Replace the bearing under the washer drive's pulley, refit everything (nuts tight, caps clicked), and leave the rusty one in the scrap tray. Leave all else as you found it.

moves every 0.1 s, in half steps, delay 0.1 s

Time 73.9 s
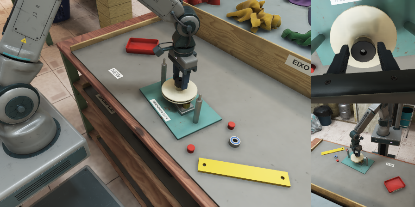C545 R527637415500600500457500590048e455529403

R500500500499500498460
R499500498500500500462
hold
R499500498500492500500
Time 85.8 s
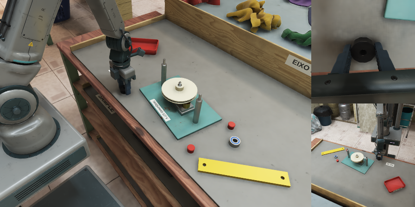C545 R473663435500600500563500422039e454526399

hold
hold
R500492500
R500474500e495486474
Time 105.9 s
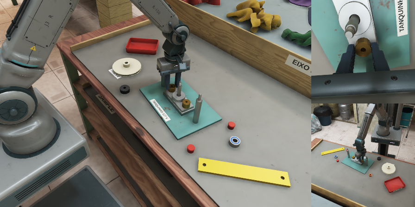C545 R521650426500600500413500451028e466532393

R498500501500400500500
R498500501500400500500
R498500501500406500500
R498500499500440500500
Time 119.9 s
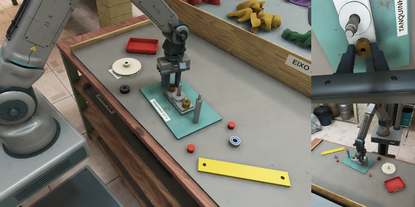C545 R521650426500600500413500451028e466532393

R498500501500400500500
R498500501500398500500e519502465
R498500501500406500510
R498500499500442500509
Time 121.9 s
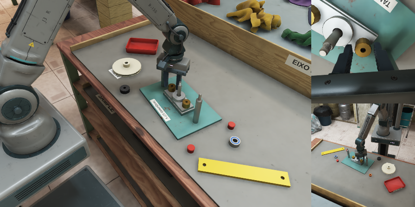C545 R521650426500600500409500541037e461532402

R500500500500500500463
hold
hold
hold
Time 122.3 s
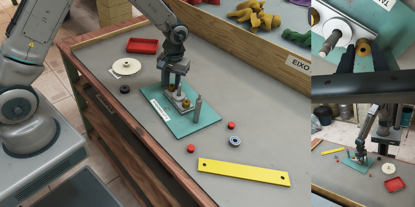C545 R521650426500600500410500543028e460532402

R500500500500492500500
R500500500500458500500
R500500500500420500500
R500500500500402500500
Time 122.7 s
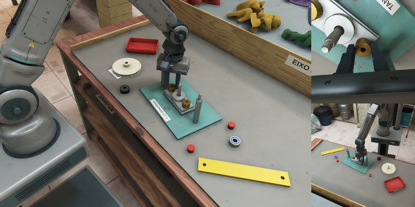C545 R521650426500600500403500523028e461532401

R500500500500400500500e519498465
R500502500500400500500
R498502501500400500500
R498502501500400500500
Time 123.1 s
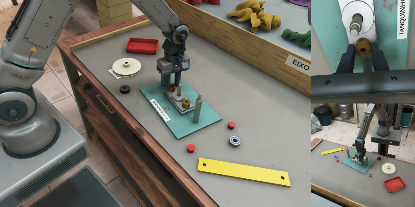C545 R521650426500600500413500451028e465532394

R498502501500400500500
R498502501500400500500
R498502501500406500500
R498502499500440500500
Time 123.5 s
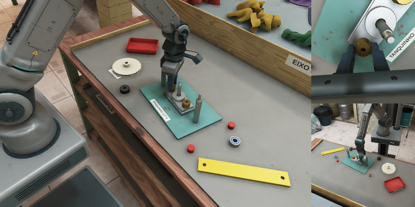C545 R521650426500600500469500405028e468532389

R498502499500478500500
hold
hold
R498502499500502500510
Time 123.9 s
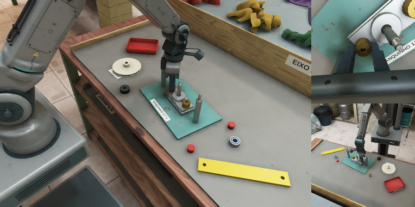C545 R521650426500600500487500401028e469532387

R498502499500502500509
hold
hold
R500500500500522500500e500500500
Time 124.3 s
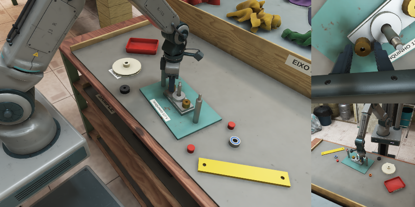C545 R521650426500600500487500401037e469532387

R500500500500562500500
R500500500500592500500
R501498502500600500500
R500498500500600500500
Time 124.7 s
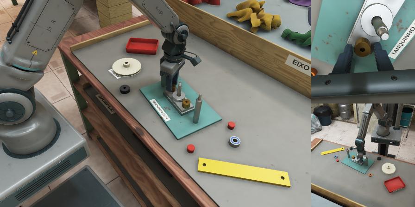C545 R521650426500600500435500424037e467532391

R500500500500600500500
R500500500500600500500
R500500500502602499500e488500522
R500500500502602499500
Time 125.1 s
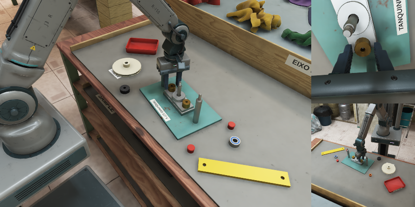C545 R521650426500600500402500480037e464532396

R499500498500600500500
R500500500500576500500
R500500500500538500500
hold
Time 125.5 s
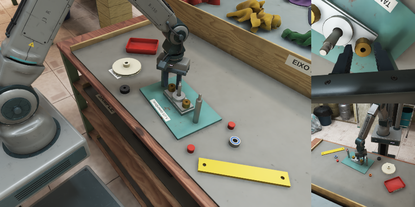C545 R521650426500600500409500541037e461532401

hold
R500500500500500500463
R500500500
hold
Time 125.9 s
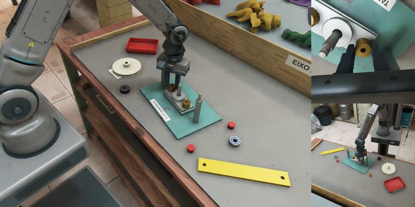C545 R521650426500600500410500543028e461532402

hold
R500500500500476500500
R500500500500436500500
R500500500500410500500
R500500500500400500500
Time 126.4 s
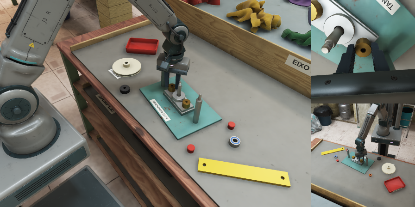C545 R521650426500600500403500523028e462532400

R500500500500400500500
R498500501500400500500e520500467
R498500501500400500500
R498500501499398498500
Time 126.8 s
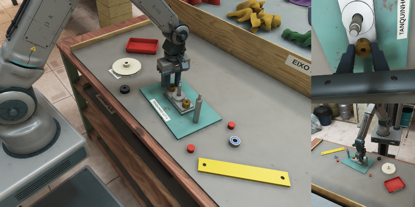C545 R521650426500600500413500451028e465532394

R498500501499398498500
R498500501500400500500
R498500501500422500510
R498500499500462500509
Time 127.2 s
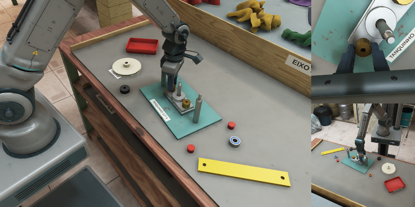C545 R521650426500600500470500405028e469532388

R498500499500490500500
R500500500
R500500500500524500500
R500500500500564500500e493498512
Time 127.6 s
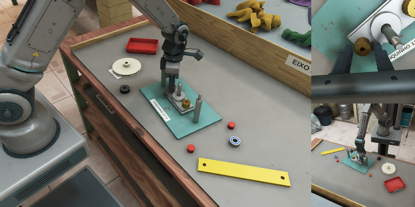C545 R521650426500600500487500401037e469532387

R500500500500590500500
R500500500500600500500
R501500502500600500500
R500500500502600499500
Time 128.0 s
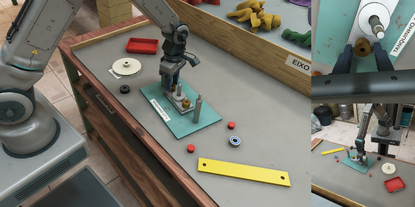C545 R521650426500600500435500424037e467532391

R499500498502600499500
R500500500500602500500
R501500502500602500500
R500500500500600500500e486504523
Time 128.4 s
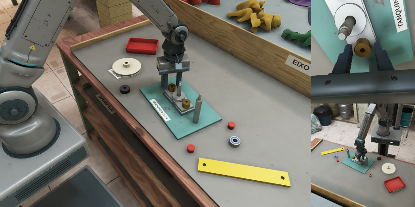C545 R521650426500600500400500499037e462532399

R499500498500578500500
R499500498500538500500
hold
hold
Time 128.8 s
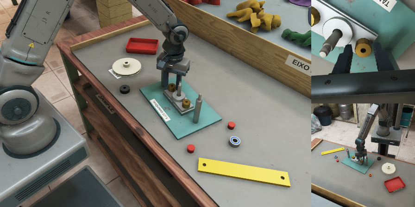C545 R521650426500600500409500542037e461532401

R502500499500500500463
hold
R500500500
hold
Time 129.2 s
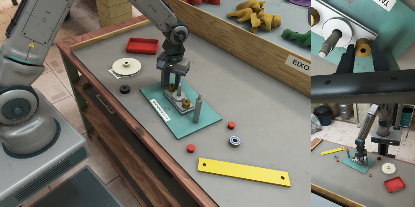C545 R521650426500600500410500543028e461532401

R500500500500476500500
R500500500500438500500
R500500500500410500500
R500500500500400500500
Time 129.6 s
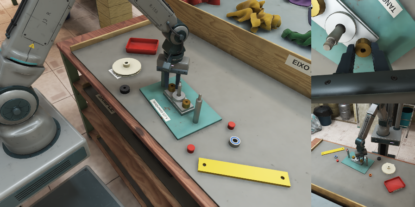C545 R521650426500600500401500514028e462532400

R500500500500398500500
R498500501500400500500
R498500501500400500500
R498500501500400500500e520500467
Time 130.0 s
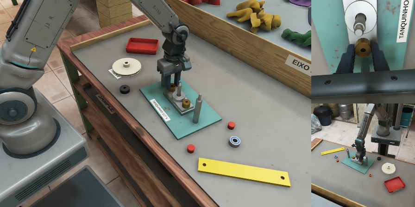C545 R521650426500600500418500443028e465532394

R498500501500398500500
R498500501499398498500
R498500501499422498500
R498500499500462500500
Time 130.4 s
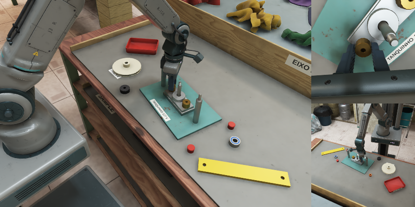C545 R521650426500600500482500402028e469532387

hold
hold
R498500499500500500510
R498500499500502500509
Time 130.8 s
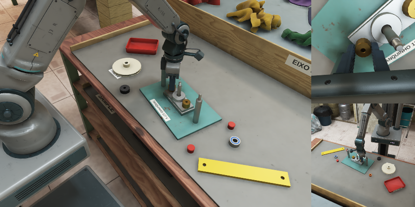C545 R521650426500600500487500401028e470532386

R498500501500502500500
hold
R500500500500508500500
R499500498500542500500
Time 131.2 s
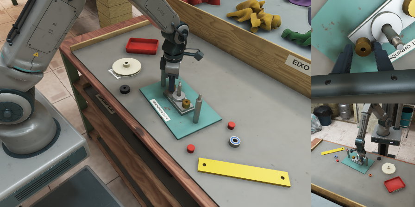C545 R521650426500600500486500401037e470532386

R500500500500578500500
R500500500500598500500
R500500500500602500500e486498523
R500500500501600502500
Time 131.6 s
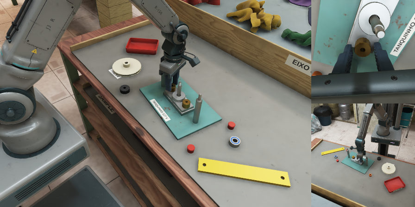C545 R521650426500600500428500431037e466532392

R500500500501600502500
R500500500500600500500
R500500500499600498500
R500500500500600500500
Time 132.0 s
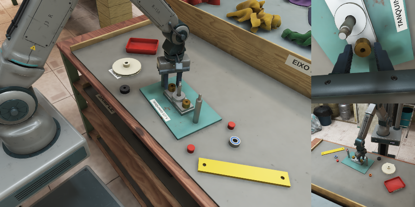C545 R521650426500600500401500489037e464532396

R500500500500594500500
R500500500500560500500
hold
hold
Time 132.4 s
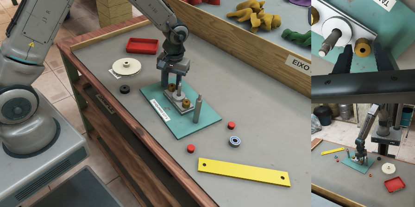C545 R521650426500600500410500543037e461532402

R500500500500500500463
hold
hold
hold
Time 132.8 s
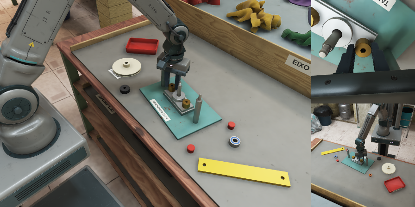C545 R521650426500600500410500543028e461532402

R500500500500492500500
R500500500500458500500
R500500500500420500500
R500500500500402500500e517496466
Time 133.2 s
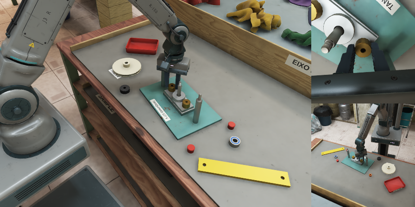C545 R521650426500600500401500514028e462532400

R500500500500400500500
R500500500500400500500
R498500501500400500500
R498500501499400498500
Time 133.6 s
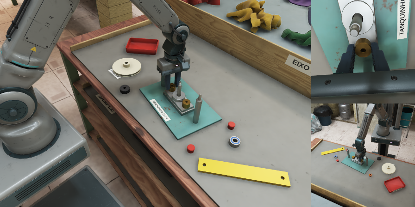C545 R521650426500600500413500451028e465532395

R498500501499400498500
R498500501500398500500e519502465
R498500501500406500510
R498500499502442499509
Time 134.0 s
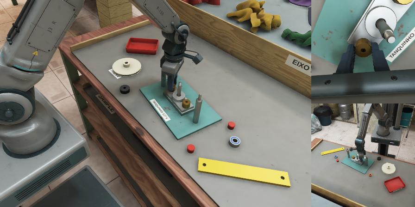C545 R521650426500600500470500405028e468532389

R500500500500478500500
R500498500500496500500
R500500500500508500500
R500500500500544500500
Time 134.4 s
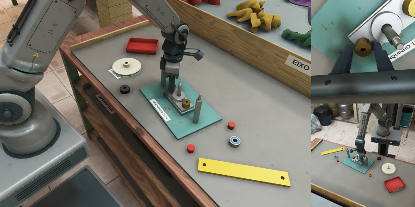C545 R521650426500600500487500401037e470532386

R500500500500580500500
R500500500500598500500
R499500498500600500500
R500500500502600499500
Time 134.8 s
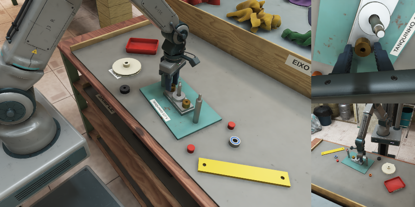C545 R521650426500600500434500425037e467532391

R501500502502600499500e488500522
R500500500500600500500
R501500498501600502500
R500500500500600500500
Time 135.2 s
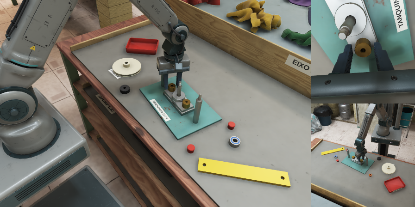C545 R521650426500600500401500489037e464532396

R500500500500594500500
R500500500500560500500
R500500500500522500500
hold
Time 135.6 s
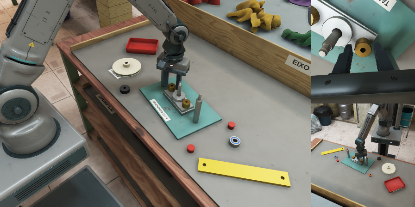C545 R521650426500600500410500543037e461532402

R500500500500498500463
hold
hold
hold
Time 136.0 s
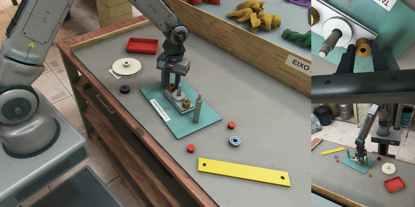C545 R521650426500600500409500542027e461532402

R500500500500494500500
R500500500500460500500
R500500500500422500500
R499500498500402500500
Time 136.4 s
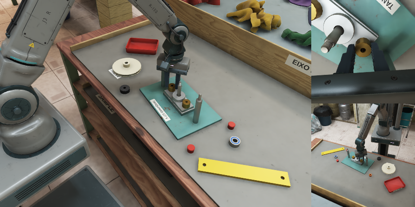C545 R521650426500600500403500523027e461532401

R499500498500398500500e519496465
R500500500500400500500
R500500500500400500500
R500500500500400500500
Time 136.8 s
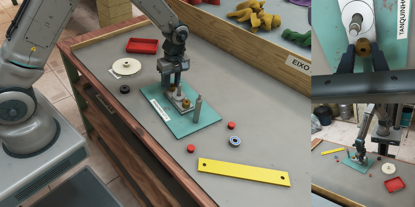C545 R521650426500600500418500443027e466532393

R500500500499400498500
R500500500499400498500
R500498500500406500500e518504468
R500496500498440501500
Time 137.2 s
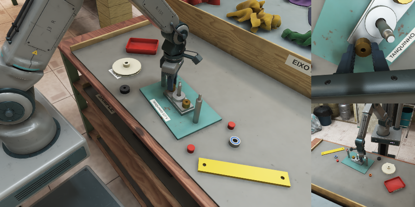C545 R521650426500600500469500405027e468532389

R499494498
R498494501500498500500
hold
hold
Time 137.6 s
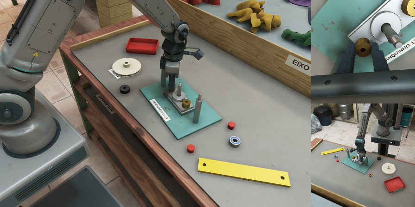C545 R521649426500600500486500401027e469532386

R500482500
R500460500
R500432500
R500410500
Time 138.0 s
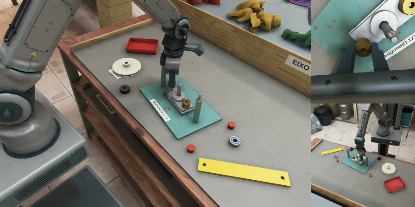C545 R521642426500600500486500401027e466529384

R500402500
R498404501
R488418508500508500500
R473438516500520500500
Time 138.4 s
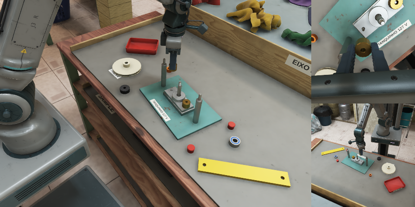C545 R520623426500600500486500401027e459523381

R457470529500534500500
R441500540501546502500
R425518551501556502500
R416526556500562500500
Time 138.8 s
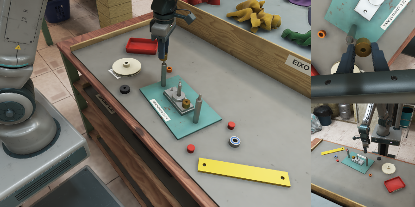C545 R510619433500600500459500409027e451520383

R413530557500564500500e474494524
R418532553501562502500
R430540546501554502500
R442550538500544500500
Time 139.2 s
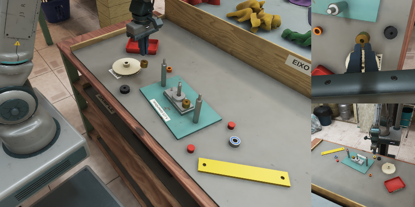C545 R492625445500600500423500437000e445518388

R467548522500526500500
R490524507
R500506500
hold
